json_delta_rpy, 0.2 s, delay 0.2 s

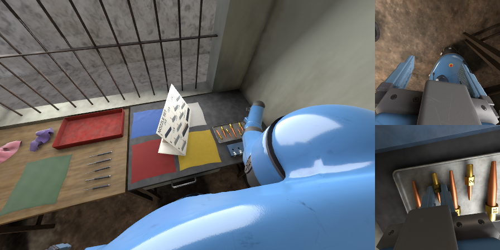R 391 -671 858, -15 3 -99, 17 99 0, 16. L 180 550 883, 0 0 -100, 71 -71 0, 94. Base. Head -25 54. Camera 96 -30 1661, 53 -24 -81, -41 -91 0

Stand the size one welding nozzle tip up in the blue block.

{"right": {"position": {"x": -2.5, "y": 3.7, "z": 18.0}, "grip": 0.00}}
